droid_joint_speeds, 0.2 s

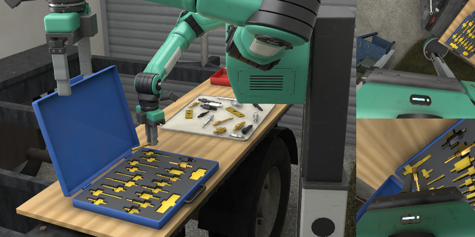R joints 64 50 -102 116 -120 71 29, 429 -222 78, -1 -1 -100, -70 72 0, 17. L joints 24 111 -7 107 114 -101 13, 389 560 550, 0 0 -100, 0 -100 0, 110. Torso joints 863. Base. Camera 64 1437 827, 15 -92 -37, -99 -15 -4

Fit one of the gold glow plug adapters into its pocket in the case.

[-0.11, -0.27, 0.15, -0.08, -0.02, 0.17, 0.84, 1.00, 0.00, 0.00, 0.00, 0.00, 0.00, 0.00, 0.00, 0.00, 0.000, 0.000, 0.000, 0.00]
